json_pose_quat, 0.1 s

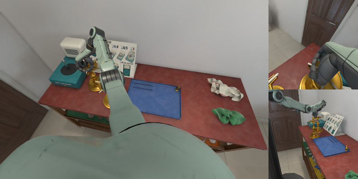R 418 583 237, -25 -17 -95, -55 84 0, 0, tips 22 45 129, 26 64 131, 8 54 77, -13 51 69. Base. Head 28 57. Camera 92 34 844, 48 26 -84, 47 -88 0
{"arm": {"position": [0.418, 0.583, 0.237], "rotation": [0.144, 0.281, -0.948, 0.045], "gripper": 0.000, "thumb": [0.022, 0.045, 0.129], "index": [0.026, 0.064, 0.131], "middle": [0.008, 0.054, 0.077], "ring": [-0.013, 0.051, 0.069]}, "base": [0.000, 0.000, 0.000], "head": [0.490, 0.991]}

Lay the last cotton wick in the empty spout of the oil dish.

{"arm": {"position": [0.418, 0.583, 0.232], "thumb": [0.022, 0.048, 0.127], "index": [0.026, 0.060, 0.129], "middle": [0.008, 0.053, 0.078]}}
